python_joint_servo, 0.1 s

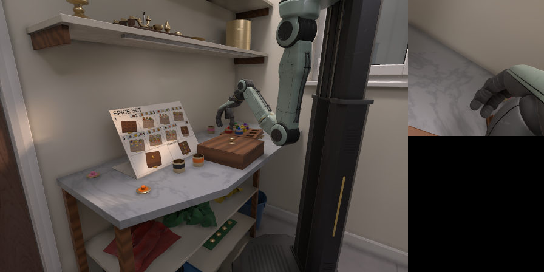R joints 58 -5 135 7 -94 -9, 330 -324 117, 0 -1 -100, 69 -73 1, 71, tips 19 11 149, 31 101 150, 8 101 150, -14 48 80. Torso joints 665. Base. Camera 383 941 402, 6 -96 -27, -100 -6 0
arm.servo_j([1.015, -0.079, 2.364, 0.114, -1.642, -0.161])
arm.gripper.move(0.071)
arm.move_thumb(0.019, 0.011, 0.149)
arm.move_index(0.031, 0.101, 0.150)
arm.move_middle(0.008, 0.101, 0.150)
arm.move_ring(-0.014, 0.048, 0.080)
torso.move(0.665)
base.move(0.000, 0.000, 0.000)

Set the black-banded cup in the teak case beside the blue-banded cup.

arm.servo_j([0.870, -0.128, 2.415, 0.108, -1.650, -0.135])
arm.move_thumb(0.019, 0.010, 0.149)
